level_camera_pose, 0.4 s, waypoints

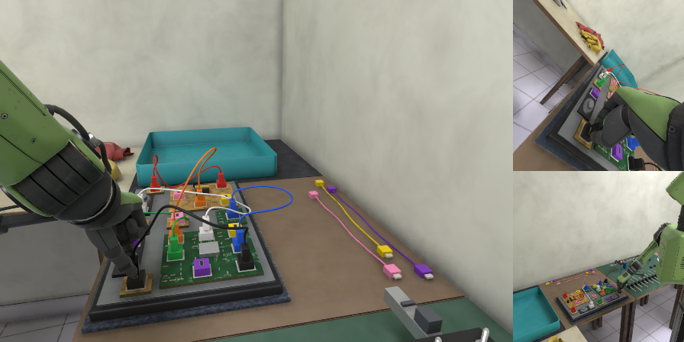R -187 284 430, 21 97 13, -20 -9 98, 6, tips 14 32 124, 17 61 126, 7 45 62, -10 43 56. Base. Camera 359, 0 32 95, 100 1 0
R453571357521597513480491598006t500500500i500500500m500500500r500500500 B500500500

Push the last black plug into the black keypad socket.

R453571358522597511485492599000t506536483i506464480
